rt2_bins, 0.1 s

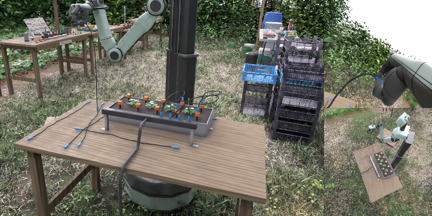R 566 -36 1322, 40 42 -82, 69 44 57, 0, tips 23 43 127, 25 66 130, 8 54 76, -13 52 68. Base. Camera 903 1667 1507, -43 -82 -38, -89 46 3

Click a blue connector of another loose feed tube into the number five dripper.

0 128 128 136 128 128 128 254 128 128 128 128 128 128 128 128 128 128 128 128 128 128 128
